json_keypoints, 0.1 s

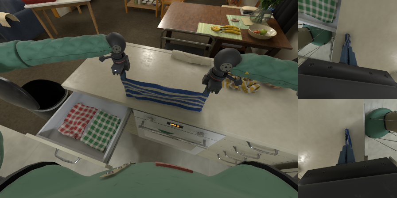R 511 -295 1078, 1 0 -100, -97 26 0, 2. L 624 141 1078, 0 0 -100, 97 -26 0, 3. Base. Head 0 55. Camera 129 -1 1580, 57 0 -82, 0 -100 0
{"right": {"points": [510.3, -295.5, 1198.2, 521.8, -297.8, 1078.3, 500.1, -292.1, 1078.2]}, "left": {"points": [623.9, 141.3, 1197.7, 634.9, 137.9, 1077.7, 613.1, 143.8, 1077.7]}, "base": [0.0, 0.0, 0.000], "head": [-0.002, 0.959]}

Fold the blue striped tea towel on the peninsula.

{"right": {"points": [518.4, -297.9, 1187.1, 527.6, -299.9, 1067.1, 508.3, -294.8, 1067.2]}, "left": {"points": [633.3, 138.3, 1186.2, 643.0, 135.5, 1066.1, 621.3, 141.4, 1066.3]}}
